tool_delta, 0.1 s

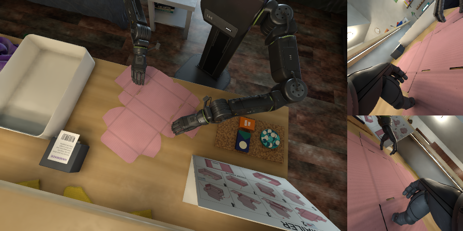R -109 685 404, -8 95 -30, -1 -31 -95, 47, tips 16 8 104, 18 68 105, 3 68 105, -10 69 102, -23 70 92. L 73 688 169, -28 95 -14, 93 30 21, 43, tips 10 -12 104, 18 -67 105, 3 -68 105, -10 -69 102, -23 -70 92. Base. Camera 711, 6 95 31, 100 -6 0

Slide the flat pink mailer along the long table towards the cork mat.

R515498503500500501504t506497501i500500500m500500500l499500500 L489498505501500500501t502500501i500500500m500500500r500500500l499500500 B500500500
